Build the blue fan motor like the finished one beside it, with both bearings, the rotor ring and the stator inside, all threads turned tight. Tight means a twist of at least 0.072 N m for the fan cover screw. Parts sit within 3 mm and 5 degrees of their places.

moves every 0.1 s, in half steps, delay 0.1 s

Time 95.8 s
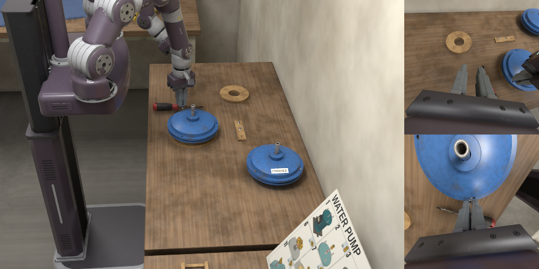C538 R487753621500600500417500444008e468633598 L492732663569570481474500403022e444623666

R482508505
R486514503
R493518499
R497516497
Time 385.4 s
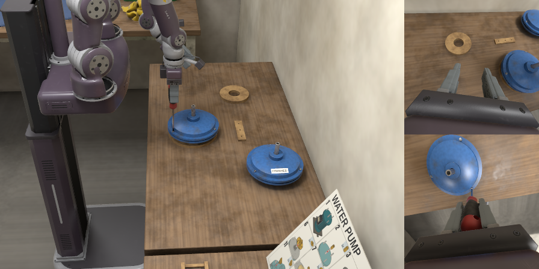C538 R483725588500600500501500400033e457606570 L494732662569570482474500403048e455623673

R497500497500504500500
hold
hold
R497500497499534501500
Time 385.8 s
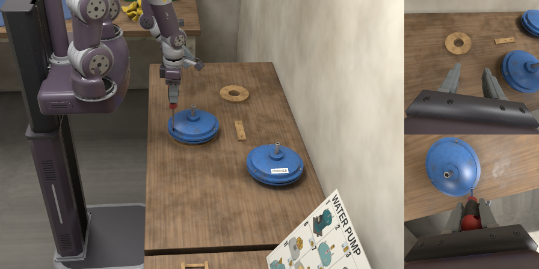C538 R483725588500600500497500400033e457606570 L494732662569570482474500403048e455623673

R497502494499564501500
R497502494500550500500
hold
hold
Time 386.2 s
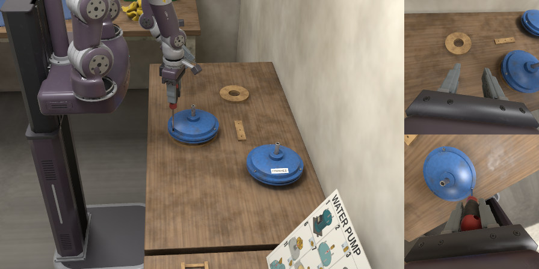C538 R483725588500600501467501406033e457606569 L494732662569570482474500403048e455623673

R499502499499500501500
hold
hold
R496502496500534500500
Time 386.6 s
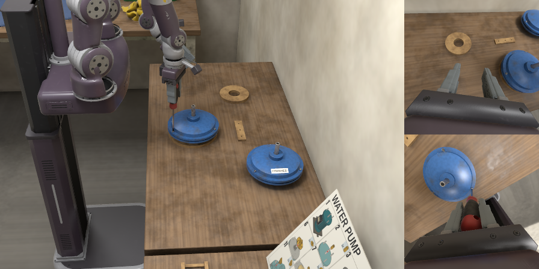C538 R483725588500600500466500406033e457606570 L494732662569570482474500403048e455623673

R496502496500562500500
R496502496499550501500
hold
hold
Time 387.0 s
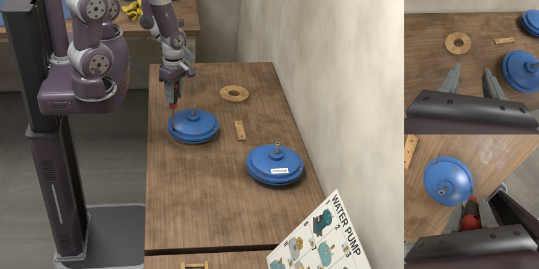C538 R483725587500600500439500420033e457606569 L494732662569570482474500403048e455623673

hold
R496502496500534500500
R496502496500564500500e497504497
R497502497499548501500
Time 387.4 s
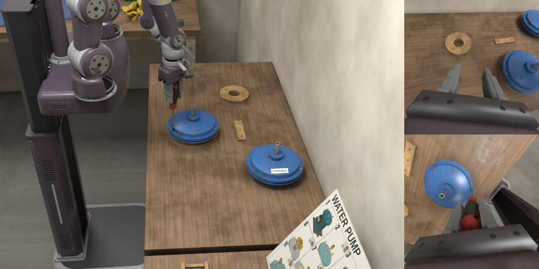C538 R482725587501600500427501432033e457606569 L494732662569570482474500403048e455623673

R497502497499518501500
hold
hold
R496502499500534500500
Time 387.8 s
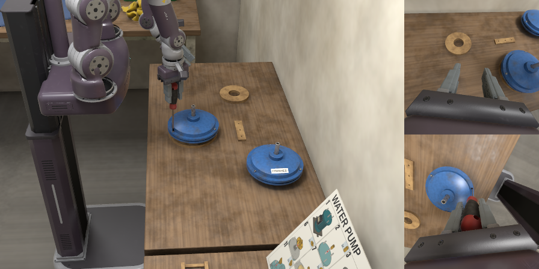C538 R482726587500600500418500443033e457606569 L494732662569570482474500403048e454623673

R494502497500564500500
R494502497500550500500
R498502496500524500500
R501502496
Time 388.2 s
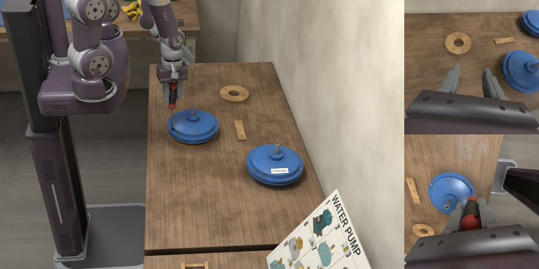C538 R481726587500600501405500468033e457606569 L494732662569570482474500403048e454623673

hold
R501502496499500499500
R503502497499476499500
R503502497499452499500
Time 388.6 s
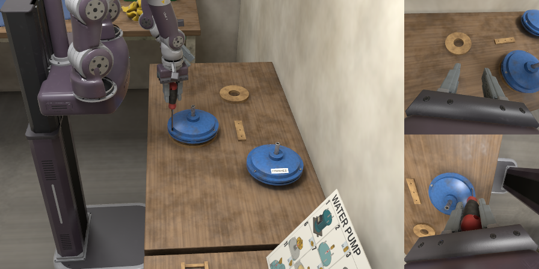C538 R482726587499600501405500469033e457606569 L494732662569570482474500403048e454623673

R501502499499460499500
R500502497
hold
hold
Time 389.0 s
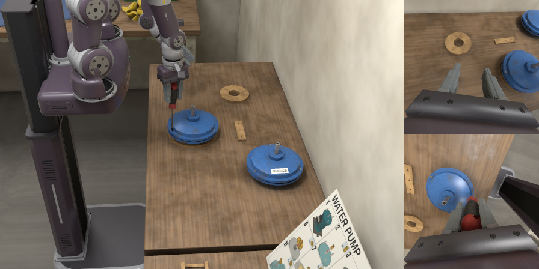C538 R482726587499600500414500450033e457606569 L494732662569570482474500403048e454623673

R500502497499476499500
R501504499499462499500
R500504497500470500500
hold
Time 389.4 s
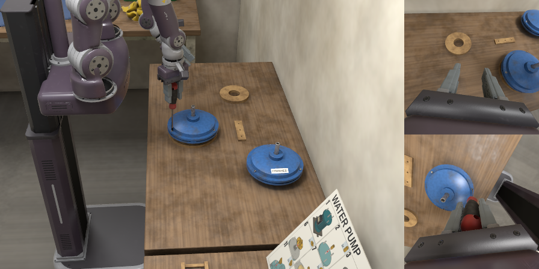C538 R482726587500600500422500438033e457606569 L494732662569570482474500403048e454623673

hold
R500504497499494499500
hold
hold
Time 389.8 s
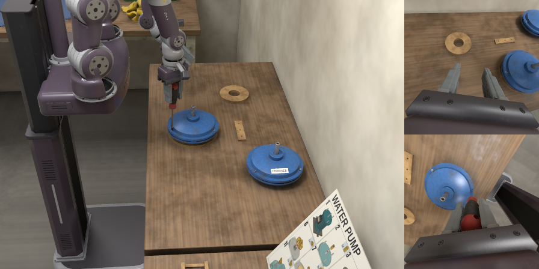C538 R482726587500600501423500436033e457606569 L494732662569570482474500403048e454623673

R501504499499454499500
R501504499500414500500
R501504499500396500500
R500504500499394499500
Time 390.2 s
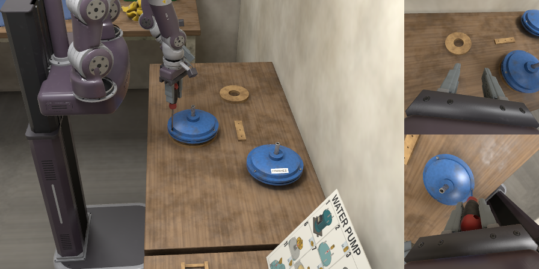C538 R483726588499600501452500412033e457606569 L494732662569570482474500403048e454623673

R500502500499394499500
R499504499499402499500
R498504496497436500500
hold
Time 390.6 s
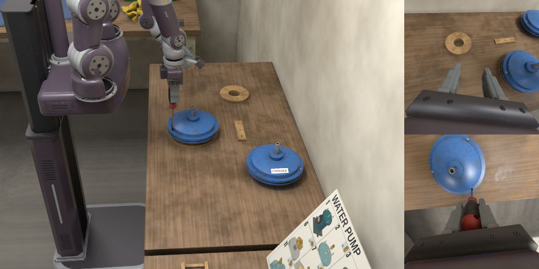C538 R483726589500600501520501402033e457606570 L494732662569570482474500403048e454623673

hold
hold
R498504493496506499500
R498502493496514499500
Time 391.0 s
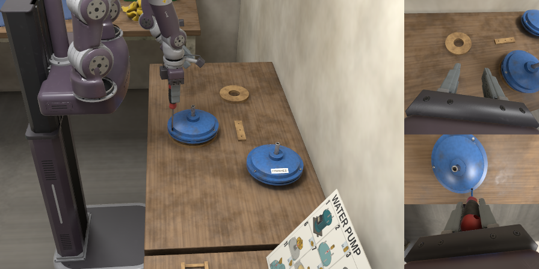C538 R483726589500600502524502403033e458606570 L494732662569570482474500403048e454623673

R498498493
R498492493
hold
R498494496
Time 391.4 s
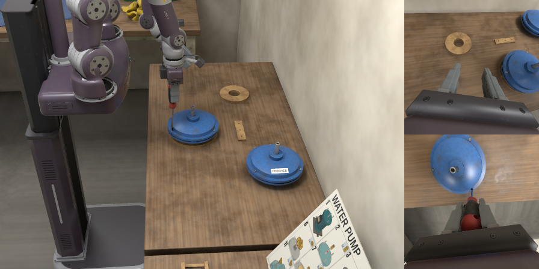C538 R483725588500600501518501402033e457606569 L494732662569570482474500403048e454623673

R499496499500500500500
hold
hold
hold
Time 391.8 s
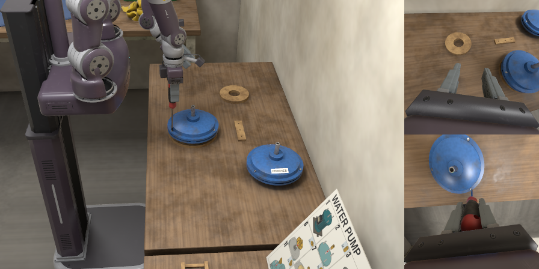C538 R483725588500600500518500402033e457605569 L494732662569570482474500403048e454623673

R498500496500546500500
R498500496500590500500
R497500494500606500500
R497498494499606499500
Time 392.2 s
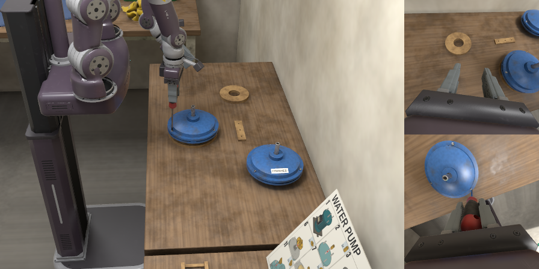C538 R483725588500600500476500403033e457606569 L494732662569570482474500403048e454623673

R496498496499610499500
R496498496500610500500
R493500496500610500500
R494500497500602500500
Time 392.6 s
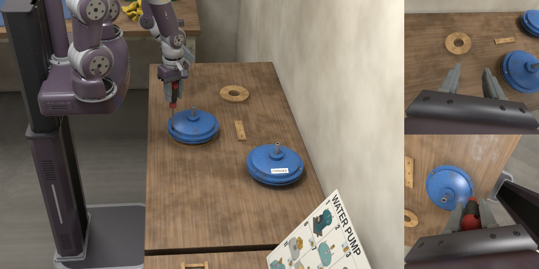C538 R482725587500600500414500450033e457605569 L494732662569570482474500403048e454623673

R496502499500562500500
R497506497500518500500
R500508497500464500500
R501508499500424500500
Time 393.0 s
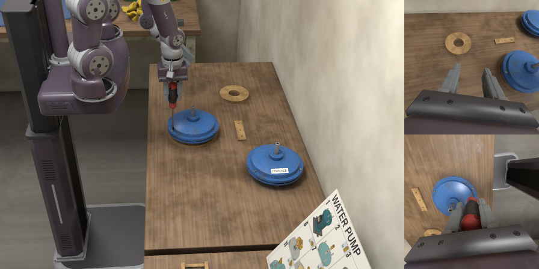C538 R482725587500600500402500481033e457605569 L494732662569570482474500403048e454623673

R501508499499406501500
R501508499499400501500
R499508499500400500500
R499508499500406500500
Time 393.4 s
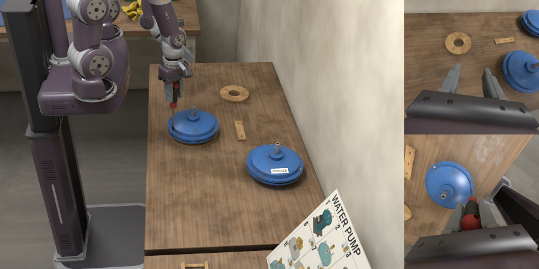C538 R483725588500600500435500424033e457605569 L494732662569570482474500403048e454623673

R497508497499440501500
hold
R496508496499494501500
hold
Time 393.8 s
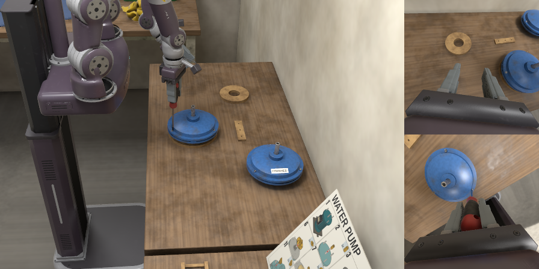C538 R483725588501600501465501406033e457605569 L494732662569570482474500403048e454623673

hold
R497494494
R498482496499502501500
R501480501500526500500
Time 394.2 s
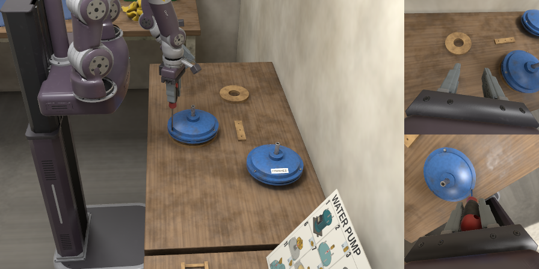C538 R483724588500600500465500406033e457605569 L494732662569570482474500403048e454623673

R502486504500554500500
R504488504500576500500
R506488505500586500500
R506488505500588500500
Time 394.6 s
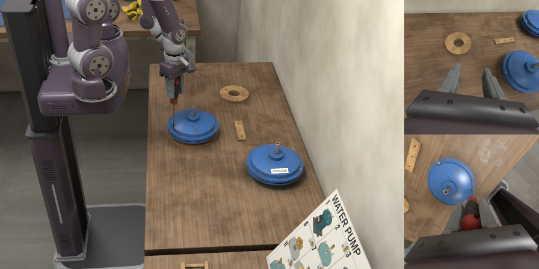C538 R483721589500600500436500423033e455604568 L494732662569570482474500403048e454623673

R506490505500582500500
R504492504500564500500
R503494503500548500500
R500496500500526500500
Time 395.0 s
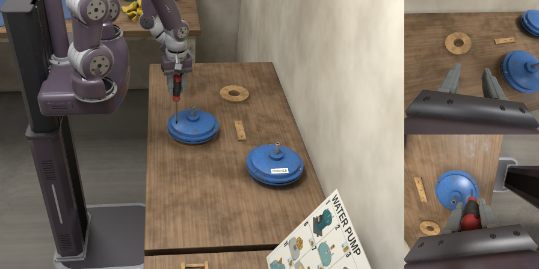C538 R485719590500600500403500475033e455603568 L494732662569570482474500403048e454623673

hold
hold
R488506492
R478516485
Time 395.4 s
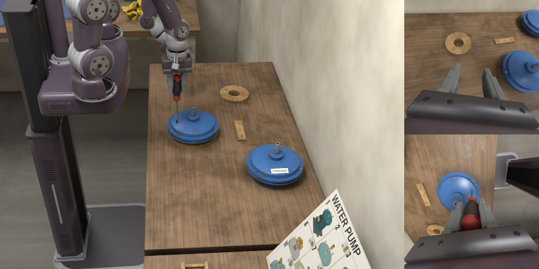C538 R485719590500600500402500482033e455603568 L494732662569570482474500403048e454623673

R475520482
R480520484
R488518489
R494516495
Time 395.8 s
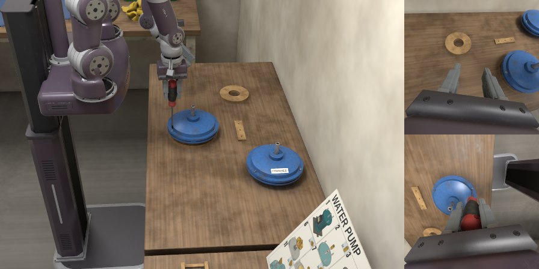C538 R481724587500600500402500482033e456604569 L494732662569570482474500403048e454623673

hold
hold
hold
R499502499
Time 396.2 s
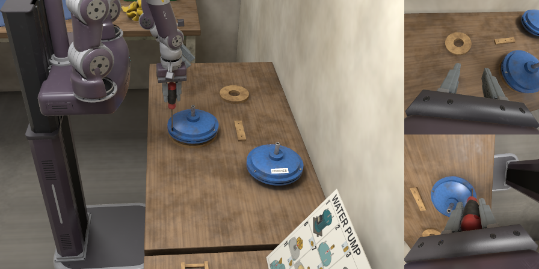C538 R481726587500600500402500482033e457605569 L494732662569570482474500403048e454623673

R499504499
hold
hold
R501502499500452500500
R506502500500404500500
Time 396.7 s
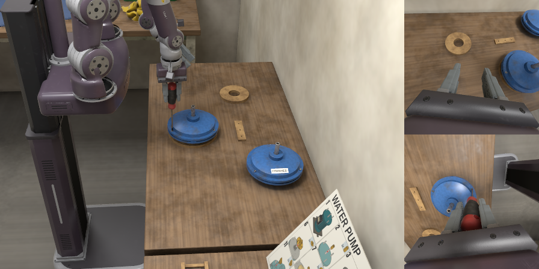C538 R481726587500600500402500482033e457605569 L494732662569570482474500403048e454623673

R504502501501382501500
R504502501500380500500
R504502504500378500500
R502502504500388500500
